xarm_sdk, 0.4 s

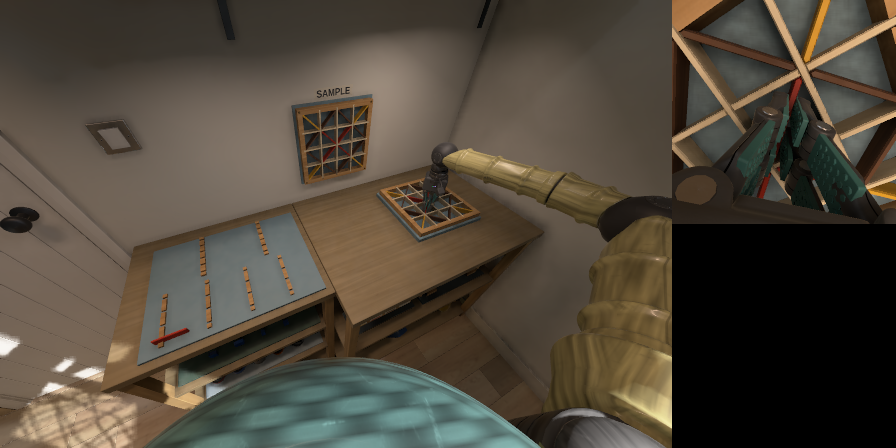R 816 -470 847, -1 -1 -100, 47 88 -1, 5. Base. Camera 131 -10 1459, 71 -8 -70, -11 -99 0
arm.set_servo_cartesian([815.5, -469.9, 847.4, -179.2, -0.4, 151.9])
arm.set_gripper_position(39)
base.move(0.0, 0.0, 0.0)

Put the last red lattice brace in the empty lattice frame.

arm.set_servo_cartesian([815.7, -469.3, 859.3, -179.1, -0.4, 151.9])
arm.set_gripper_position(153)
